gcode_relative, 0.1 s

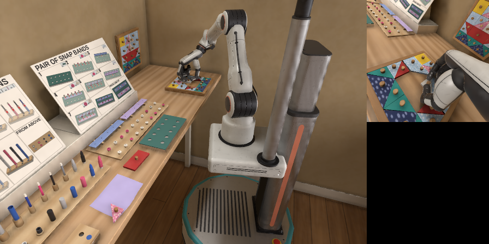R 334 -430 19, -3 26 -96, 96 29 5, 5, tips 24 48 154, 25 85 157, 9 62 100, -14 58 89, -31 56 80. Base. Camera 192 991 640, 10 -84 -54, -99 -12 0

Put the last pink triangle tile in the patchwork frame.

G91 G1 X0.0 Y0.0 Z0.0 A0.0 B0.0 C0.0 S5.0
M100 (middle) 0.0 -0.6 2.0
M100 (ring) 0.1 -0.2 1.7
M100 (little) 0.2 0.1 1.0
